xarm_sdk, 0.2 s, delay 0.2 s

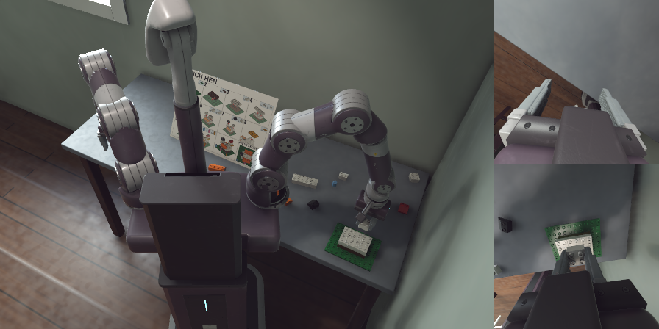R 28 -506 121, 1 1 -100, -48 -88 -1, 30. L 392 359 100, 0 0 -100, 0 -100 0, 94. Base. Camera -713 -119 1252, 66 -1 -75, -1 -100 0
right.set_servo_cartesian([28.5, -505.8, 120.6, -179.4, -0.3, -28.6])
right.set_gripper_position(275)
left.set_servo_cartesian([392.1, 358.8, 99.8, 179.9, 0.1, 0.0])
left.set_gripper_position(850)
base.move(0.0, 0.0, 0.0)

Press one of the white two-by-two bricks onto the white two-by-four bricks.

right.set_servo_cartesian([-14.0, -529.3, 87.0, -179.9, 0.0, -29.3])
right.set_gripper_position(185)
left.set_servo_cartesian([391.9, 358.6, 100.1, 179.9, 0.1, 0.0])
base.move(0.0, 0.1, 0.0)
